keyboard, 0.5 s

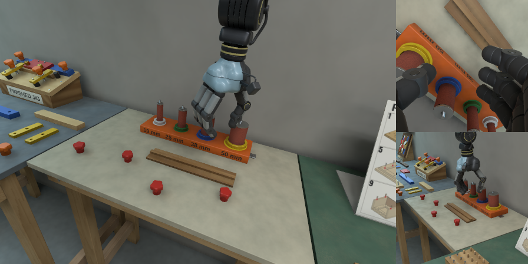R 88 242 492, 0 100 6, -91 2 -42, 57, tips 0 -47 176, 30 34 178, 0 33 178, -30 33 178. Camera 384, 6 49 87, 99 -12 0

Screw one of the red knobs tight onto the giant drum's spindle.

> d7 f12 s43 k1 l1 x14 thumb 0 5 0 index 0 -1 0 middle 0 -1 0 ring 0 -4 0
